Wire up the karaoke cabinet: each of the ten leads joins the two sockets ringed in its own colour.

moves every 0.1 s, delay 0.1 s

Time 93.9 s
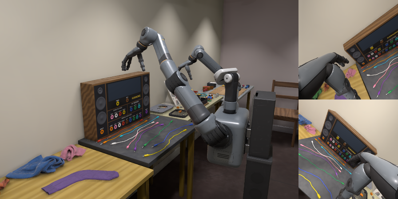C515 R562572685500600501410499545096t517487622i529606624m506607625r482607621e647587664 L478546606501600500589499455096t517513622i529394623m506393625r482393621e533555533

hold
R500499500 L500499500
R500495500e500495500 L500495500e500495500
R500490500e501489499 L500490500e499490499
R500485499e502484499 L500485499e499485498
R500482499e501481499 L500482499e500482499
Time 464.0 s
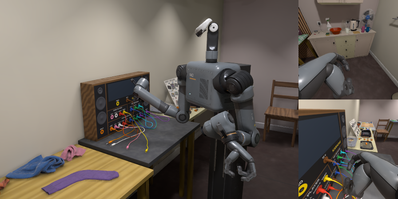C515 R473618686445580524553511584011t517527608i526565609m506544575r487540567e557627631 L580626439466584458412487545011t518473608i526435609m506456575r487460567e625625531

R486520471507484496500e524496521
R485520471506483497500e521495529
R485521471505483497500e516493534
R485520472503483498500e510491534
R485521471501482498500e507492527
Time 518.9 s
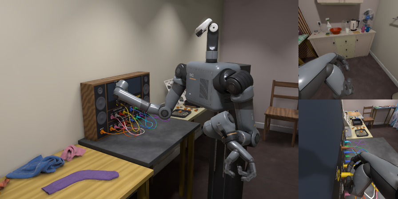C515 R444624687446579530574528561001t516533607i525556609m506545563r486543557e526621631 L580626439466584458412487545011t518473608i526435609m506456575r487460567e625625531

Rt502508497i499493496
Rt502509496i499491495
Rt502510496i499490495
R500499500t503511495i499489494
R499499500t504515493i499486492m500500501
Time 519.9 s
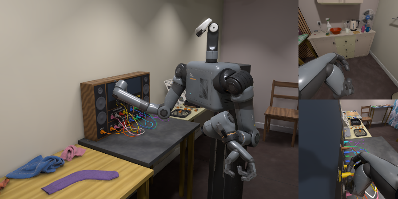C515 R443624688447578533577529557000t513536607i525556609m506545564r486543557e524620631 L580626439466584458412487545011t518473608i526435609m506456575r487460567e625625531

R493499501500503501500
R492499501500503500500
R491499502501502500500e490495496 L500500500
R491500502e492496493
R491500502e493496494
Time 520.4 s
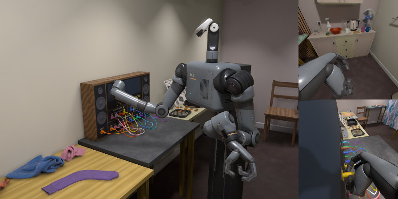C515 R441623689449578537580529552000t512537606i525556609m506545564r486543557e520618630 L580626439466584458412486545011t518473608i526435609m506456575r487460567e625625531

R490500502
R491500503 L496500501
R491500503 L496500501
hold
hold
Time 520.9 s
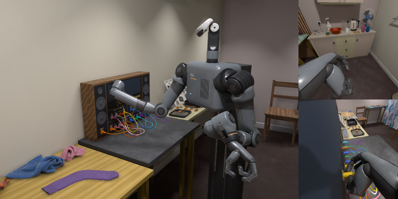C515 R441623689449577537581529552000t512538605i525556610m506545564r486543557e519617628 L580626439466584458412486545011t518473608i526435609m506456575r487460567e625625531

R496500501t509519490i498478484
R500500499t508513494i499484489m500499502r500499502
R500500499t505501499i500498496m500500506r500499505
R500499499t505492502i501507499m500498508r500497507
R499497499t504491502i501509500m500499509r500498508
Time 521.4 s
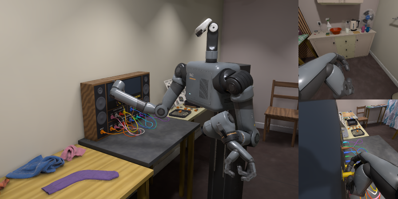C515 R441623689448577537580529552000t512537606i525557609m506544566r487542559e520618628 L580626439466584457411487545011t518473608i526435609m506456575r487460567e625625531

R500495499t504490502i501508500m500500508r500499507
R503494498t501496500i500504500m500501506
R506492497i500501500r500500501
R510492494500498500500i500499500m500500499
R513493490500494499500m500500498r500500499
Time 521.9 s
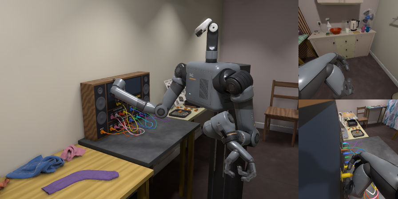C515 R442620687448577537580529553011t517527607i526566609m506544577r487540568e520618627 L580626439466584457411487545011t518473608i526435609m506456575r487460567e625625531

R514495489501491497500i500499500
R514497490502488496500
R513498491504486495500
R512499491506486494500
R513500491507486495500
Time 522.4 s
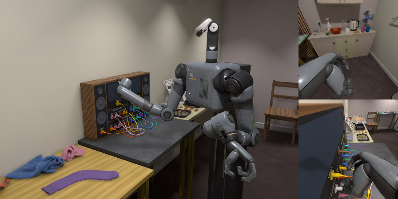C515 R450618682446579529568520570011t517527607i526565609m506544575r487540567e529622627 L580626439466584458412487545011t518473608i526435609m506456575r487460567e625625531

R513500491506485495500e528508507
R513500491504485496500e528507507
R513500491502484498500e527506504
R513501491499484499500e526505502
R513501491496484499500e525503501
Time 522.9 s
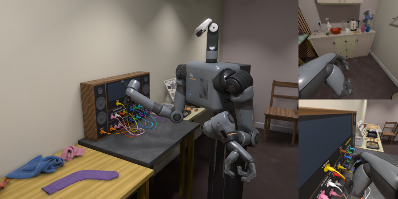C515 R457618676444581520546510588011t517527607i526565609m506544575r487540567e544626630 L580626439466584458412487545011t518473608i526435609m506456575r487460567e625625531

R512500491495484499500
R512501491495484499500
R513501492497484499500
R513501492498484499500e527499512
R512500491500484499500e530497522
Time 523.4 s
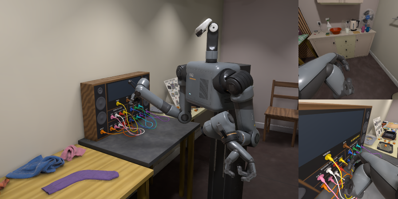C515 R464618670443582496517516597011t517527607i526565609m506544575r487540567e557627630 L580626439466584458412487545011t518473608i526435609m506456575r487460567e625625531

R512500492501485499500e531495525
R511501493501486499500e529493525
R509501494502488499500e525491523
R505500496501493499500e516493518
R502500498e508495513
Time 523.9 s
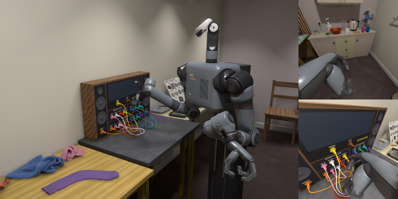C515 R470619666447584485493513599011t517527607i526565609m506544575r487540567e573624643 L580626439466584458412487545011t518473608i526435609m506456575r487460567e625625531

R500500500500499500500e503498507
R500501500
hold
hold
hold
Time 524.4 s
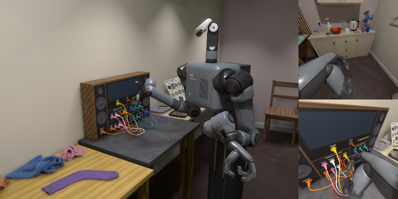C515 R470619666448584484490513599011t517527607i526565609m506544575r487540567e575623647 L580626439466584458412487545011t518473608i526435609m506456575r487460567e625625531

hold
hold
hold
hold
hold
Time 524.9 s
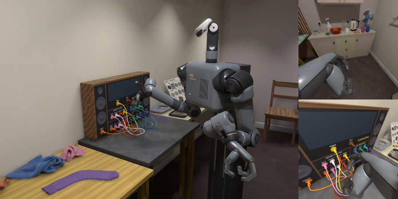C515 R470619666448584484490513599011t517527607i526565609m506544575r487540567e575623646 L580626439466584458412487545011t518473608i526435609m506456575r487460567e625625531

done
